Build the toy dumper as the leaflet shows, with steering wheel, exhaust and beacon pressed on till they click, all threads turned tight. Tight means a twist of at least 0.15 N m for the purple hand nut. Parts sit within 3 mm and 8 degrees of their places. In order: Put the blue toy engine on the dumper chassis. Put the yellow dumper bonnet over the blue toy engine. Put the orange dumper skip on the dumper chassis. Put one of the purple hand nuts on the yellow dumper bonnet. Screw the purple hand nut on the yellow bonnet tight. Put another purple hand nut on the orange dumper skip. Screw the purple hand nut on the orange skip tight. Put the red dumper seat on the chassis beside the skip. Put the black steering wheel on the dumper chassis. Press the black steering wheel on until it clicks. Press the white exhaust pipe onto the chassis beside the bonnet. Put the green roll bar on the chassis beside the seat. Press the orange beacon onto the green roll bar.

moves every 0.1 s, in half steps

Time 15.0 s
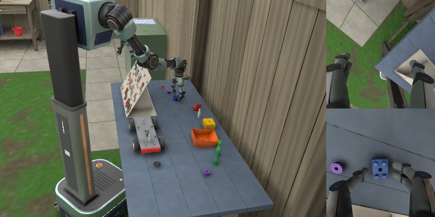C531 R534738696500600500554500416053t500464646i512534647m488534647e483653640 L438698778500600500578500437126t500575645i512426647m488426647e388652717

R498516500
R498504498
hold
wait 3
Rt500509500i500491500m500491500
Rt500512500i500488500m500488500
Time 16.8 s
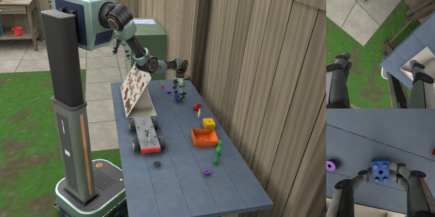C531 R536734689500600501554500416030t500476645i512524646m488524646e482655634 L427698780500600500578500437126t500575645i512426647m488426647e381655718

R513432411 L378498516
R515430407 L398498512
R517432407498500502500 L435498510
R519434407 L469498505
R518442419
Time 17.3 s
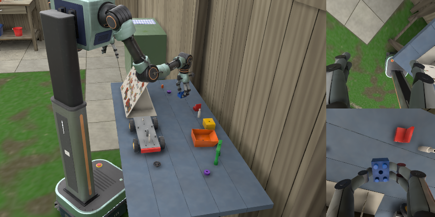C531 R540717666500600500553500416030t500476645i512524646m488524646e485660610 L408698783500600500578500437126t500575645i512426647m488426647e362657721

R514456437
R506470460
R500484482 L498500498
R498494496
hold
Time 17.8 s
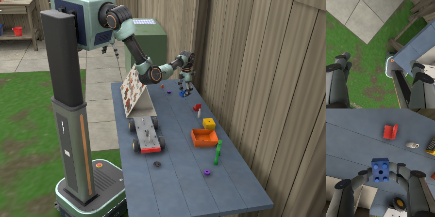C531 R541712659500600500553500415030t500476645i512524646m488524646e488658600 L408698783500600500578500437126t500575645i512426647m488426647e362657721

hold
hold
hold
L496496496
hold
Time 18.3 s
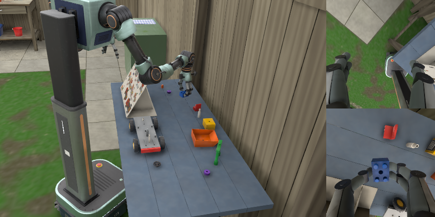C531 R541712659500600500553500415030t500476645i512524646m488524646e488658600 L408698783500600500578500437126t500575645i512426647m488426647e362657721

hold
hold
B499500499
B493503493
B481507481
B467513466
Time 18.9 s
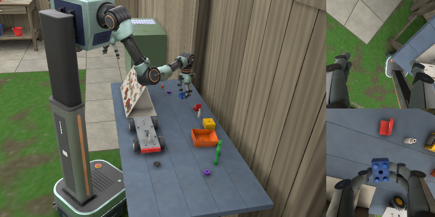C531 R539713653499600499551500414030t500476645i512524646m488524646e485658596 L410699780499600500576500434126t500575645i512426647m488426647e361657720

B455518454
B446523444
B442524441
B441525439
B444524441
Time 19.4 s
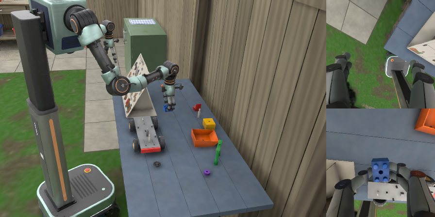C531 R512712609500600500533500405030t500476645i512524646m488524646e451658566 L411697760500600500561500421126t500575645i512426647m488426647e352657711

L503502506 B450522446
B459517456
B472511470
B485506484
hold
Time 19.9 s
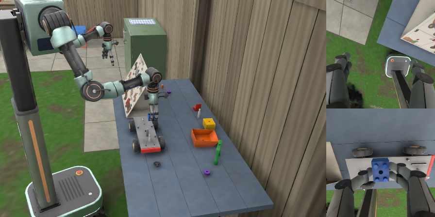C531 R493711587500600500521500402030t500476645i512524646m488524646e424658551 L410697749500600500551500414126t500575645i512426647m488426647e346657707

hold
hold
hold
hold
hold
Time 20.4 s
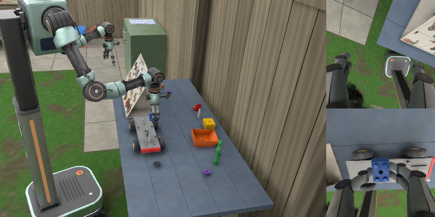C531 R494712588500600500521500402030t500476645i512524646m488524646e424658550 L411698749500600500551500414126t500575645i512426647m488426647e346657707

R494498497
hold
hold
hold
R496490480500476500500
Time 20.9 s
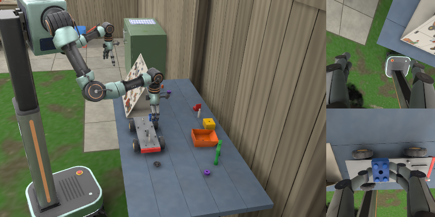C531 R494712588500600500522500403030t500476645i512524646m488524646e424658550 L412698750500600500551500414126t500575645i512426647m488426647e346657707

R492478457500450500500
R488470433500422498500
R490466421500402498500
R488470412500390500500
R490476413500388500500
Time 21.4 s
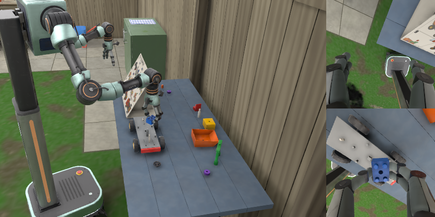C531 R492705570500600500584499446030t500476645i512524646m488524646e424649531 L411698749500600500552500414126t500575645i512426647m488426647e346657707

R490490417500392500500
R490502417500394498500
R488518433500414500500
R491526451500436500500
R494520475500466500500
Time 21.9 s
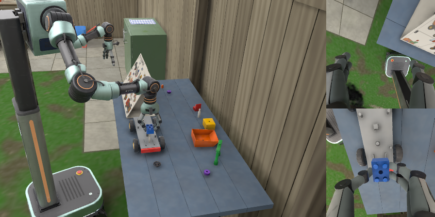C531 R490709553501600500598499518030t500476645i512524646m488524646e422635513 L411698749500600500552500414126t500575645i512426647m488426647e346657707

R497508492
R498500500500498500500
hold
hold
R496506502
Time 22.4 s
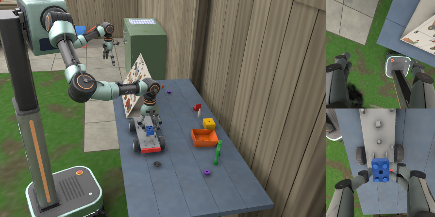C531 R490709552501600500598499520030t500476645i512524646m488524646e422634513 L411698749500600500552500414126t500575645i512426647m488426647e346657707

R496514502498500498500
R496516502
R498512502
hold
hold
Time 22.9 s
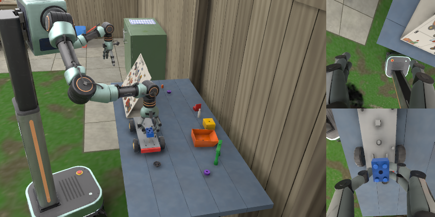C531 R490713553502600500598499520030t500476645i512524646m488524646e421638515 L411698749500600500552500414126t500575645i512426647m488426647e346657707

hold
R496516500
R496536500
R498548500
R498546500
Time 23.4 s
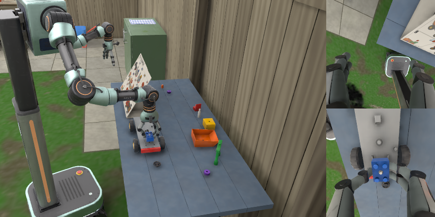C531 R490720553501600500598499520030t500476645i512524646m488524646e419642518 L411698749500600500552500414126t500575645i512426647m488426647e346657707

R498538500
R498526500
R498512500
R498502500
hold
hold
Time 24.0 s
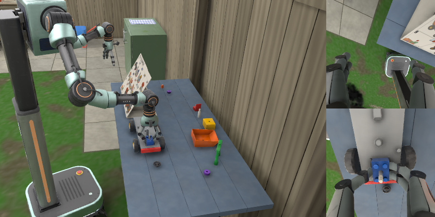C531 R490726553501600500598499520030t500476645i512524646m488524646e418646522 L411698749500600500552500414126t500575645i512426647m488426647e346657707

R498496500t500510497i500491498m500491498
Rt500500501i500499500m500499500
R498494500t500498500i500501500m500501500
R498490500t500498500i500503500m500503500
R498470500500498500500t500497499i500504500m500504500
R498448498500492500500t500495500i500505500m500505500
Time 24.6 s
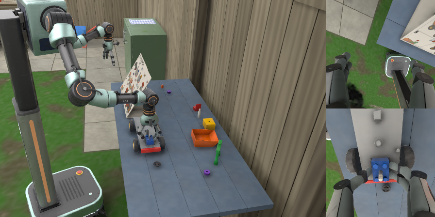C531 R490724553501600500598499520036t500473645i512526647m488526647e419645521 L411698749500600500552500414126t500575645i512426647m488426647e346657707

R506430497500466500500
R513430493500438500500i500503500m500503500
R521456494500414502500t500498500
R523484492498402502500
R523504494498400502500
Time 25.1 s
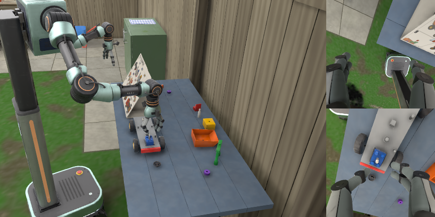C531 R494711551501600500572499569045t500468645i512531647m488531647e423638516 L411698749500600500552500414126t500575645i512426647m488426647e346657707

R523510492498402500500
R517518494500424500500
R511524495500446500500
R504518496500472500500
R500508500500488500500
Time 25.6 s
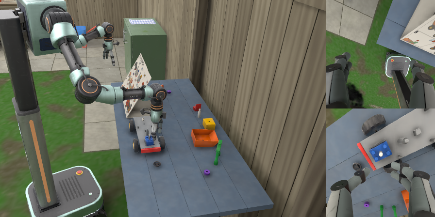C531 R498716550500600500521500598046t500468645i512531647m488531647e425642522 L411698749500600500551500414126t500575645i512426647m488426647e346657707

hold
hold
hold
B506496506
B516489517
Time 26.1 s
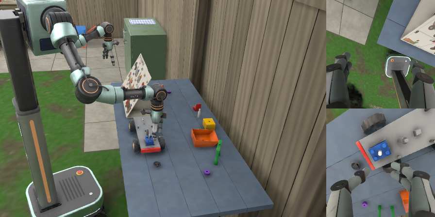C531 R500715552500600500519500598046t500468645i512531647m488531647e426642522 L411698750500600500552500415126t500575645i512426647m488426647e346657707

B528481530
B538474540
B547469548
B553466554
B556465558
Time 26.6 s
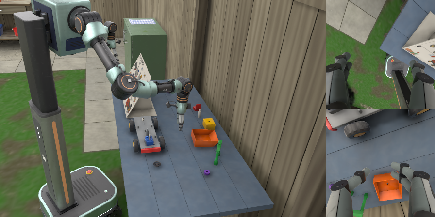C531 R535716577500600500503500600046t500468645i512531647m488531647e462642535 L415698759500600500565500424126t500575645i512426647m488426647e357657706

B556465558
R494494501 B552467554
B546470549
B536476539
B525483528
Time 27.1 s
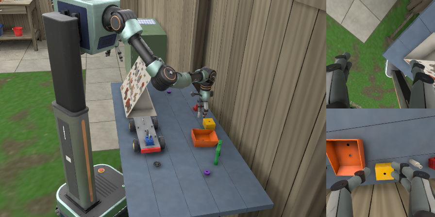C531 R566717611499600500486500599046t500468645i512531647m488531647e504642558 L418698769499600500577500436126t500575645i512426647m488426647e368657707

B514490516
hold
hold
hold
hold
